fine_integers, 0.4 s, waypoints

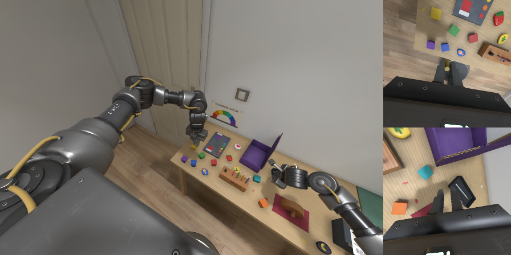R 624 -225 139, 50 3 -86, 84 -24 48, 17. L 550 234 232, 0 0 -100, -3 -100 0, 12. Base. Camera 123 38 828, 63 33 -70, 47 -88 0
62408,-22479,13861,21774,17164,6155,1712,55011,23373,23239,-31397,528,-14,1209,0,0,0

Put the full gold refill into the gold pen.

59210,-18055,17152,25780,12349,8268,1764,55010,23395,23239,-31395,529,-24,714,-5,0,0
